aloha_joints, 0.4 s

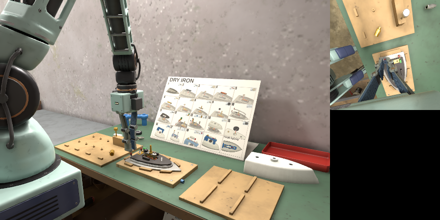R joints 21 25 39 128 -27 35 -55, 390 82 910, 0 0 -100, 100 4 0, 10. Torso joints 369. Base. Camera -108 -480 1204, 75 62 -23, 63 -78 -2
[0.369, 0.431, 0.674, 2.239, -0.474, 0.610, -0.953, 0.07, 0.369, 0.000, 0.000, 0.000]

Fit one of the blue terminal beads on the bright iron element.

[0.354, 0.447, 0.657, 2.241, -0.493, 0.595, -0.936, 0.00, 0.369, 0.000, 0.000, 0.000]
